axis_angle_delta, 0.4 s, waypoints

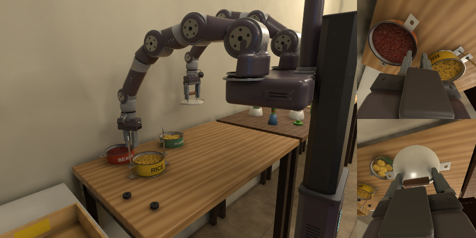R 571 -206 231, 1 0 -100, -13 -99 0, 77. L 563 258 81, 1 0 -100, -93 -36 -1, 26. Base. Camera -226 811 444, 64 -72 -26, -75 -66 -3

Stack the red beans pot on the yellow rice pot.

right position: -0.1 0.0 0.1; rotation: -0.41 -0.91 0.06 0.1; gripper: 6.7
left position: 0.1 0.2 -2.8; rotation: -0.56 0.83 0.01 0.7
base: 0.0 0.0 0.0
